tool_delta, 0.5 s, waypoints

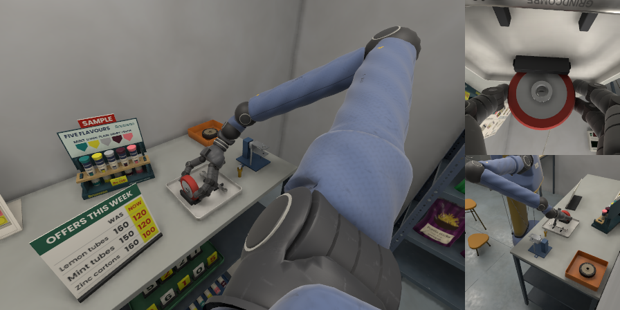R -155 519 556, -57 62 -54, 68 -1 -73, 92, tips 0 -60 177, 15 55 178, -15 55 178. Base. Head -62 34. Camera 579, 0 56 83, 100 0 0

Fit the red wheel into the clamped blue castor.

R465504463501503505486t500526498i500479498m500479498 E500500
